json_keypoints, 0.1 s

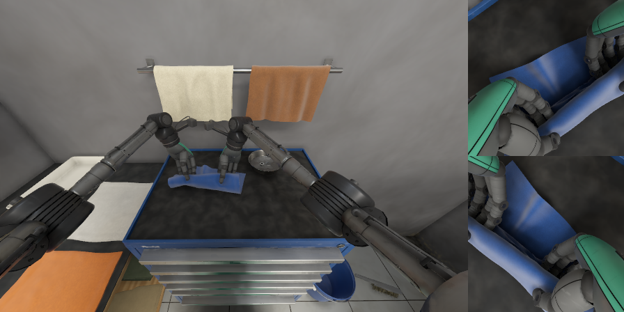R 513 48 146, -67 20 -72, 74 18 -65, 19, tips 16 31 124, 21 65 125, 4 64 125, -13 61 122, -28 63 109. L 520 168 156, -66 -20 -72, -75 19 63, 16, tips 16 -30 124, 21 -62 124, 5 -60 123, -12 -56 120, -27 -61 109. Base. Head 0 36. Camera 100 0 579, 79 0 -61, 0 -100 0
{"right": {"points": [593.7, 24.4, 232.2, 498.8, 44.4, 158.9, 527.7, 51.4, 133.7], "thumb": [15.7, 30.7, 123.7], "index": [21.3, 65.3, 124.5], "middle": [3.9, 64.0, 124.6], "ring": [-12.8, 61.2, 121.8], "little": [-27.7, 63.1, 109.2]}, "left": {"points": [599.7, 191.7, 242.9, 507.0, 171.5, 167.3, 533.6, 164.8, 144.8], "thumb": [15.7, -30.4, 124.5], "index": [21.2, -62.1, 124.4], "middle": [4.7, -59.7, 123.2], "ring": [-12.1, -56.4, 120.4], "little": [-27.4, -60.7, 109.3]}, "base": [0.0, 0.0, 0.000], "head": [-0.001, 0.629]}

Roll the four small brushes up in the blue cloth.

{"right": {"points": [593.6, 25.1, 232.1, 504.6, 46.0, 153.5, 522.5, 50.2, 138.0], "thumb": [15.6, 37.1, 122.1], "index": [21.2, 62.8, 124.3], "middle": [3.9, 63.2, 124.7], "ring": [-12.8, 61.3, 121.6], "little": [-27.6, 63.4, 109.2]}, "left": {"points": [599.2, 192.7, 239.5, 511.8, 170.9, 159.6, 527.3, 167.0, 146.4], "thumb": [15.4, -40.3, 121.7], "index": [21.1, -60.6, 124.3], "middle": [4.6, -61.2, 124.3], "ring": [-12.4, -58.5, 121.4], "little": [-27.5, -60.7, 109.4]}, "base": [-0.1, 0.0, 0.000], "head": [-0.003, 0.629]}
